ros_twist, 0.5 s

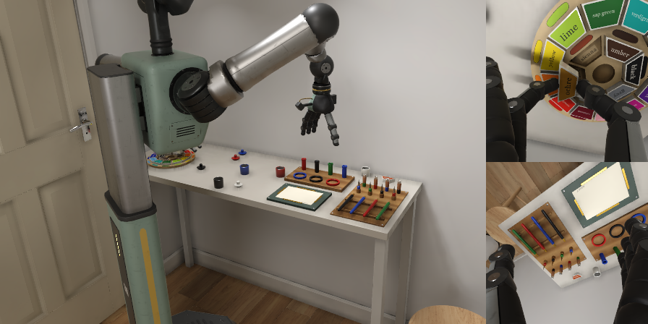R 522 -155 275, 0 0 -100, 0 100 0, 126, tips 0 -75 145, 23 74 147, 0 74 147, -23 74 147. L 277 587 65, 2 -3 -100, -66 75 -3, 19, tips 0 20 144, 23 -86 142, 0 -16 147, -23 -90 139. Base. Camera -399 -1347 797, 43 82 -38, 88 -48 -6

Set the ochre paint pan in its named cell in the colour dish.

right_twist: {linear: {x: 0.000, y: 0.000, z: 0.000}, angular: {x: 0.00, y: 0.00, z: 0.00}}
right_gripper: {position: 0.126}
right_thumb: {thumb_x: 0.000, thumb_y: 0.000, thumb_z: 0.000}
right_index: {index_x: 0.000, index_y: 0.000, index_z: 0.000}
right_middle: {middle_x: 0.000, middle_y: 0.000, middle_z: 0.000}
right_ring: {ring_x: 0.000, ring_y: 0.000, ring_z: 0.000}
left_twist: {linear: {x: -0.010, y: 0.038, z: -0.033}, angular: {x: 0.00, y: -0.01, z: 0.46}}
left_gripper: {position: 0.004}
left_thumb: {thumb_x: 0.000, thumb_y: 0.000, thumb_z: 0.000}
left_index: {index_x: 0.000, index_y: 0.000, index_z: 0.000}
left_middle: {middle_x: 0.000, middle_y: 0.000, middle_z: 0.000}
left_ring: {ring_x: 0.000, ring_y: 0.000, ring_z: 0.000}
cmd_vel: {linear: {x: 0.000, y: 0.000}, angular: {z: 0.000}}
